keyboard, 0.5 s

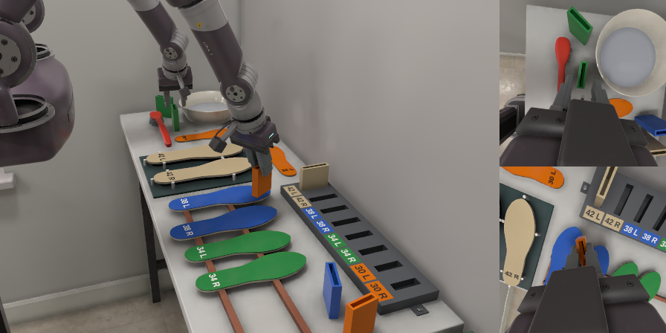R 28 496 963, 21 94 27, 78 0 -62, 15. L -223 502 1406, -12 87 47, 97 0 24, 38. Base. Camera 598, 0 46 89, 100 0 0

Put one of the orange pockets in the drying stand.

R> d81 f1 s87 e11 x4 L> a1 f1 i1 q1
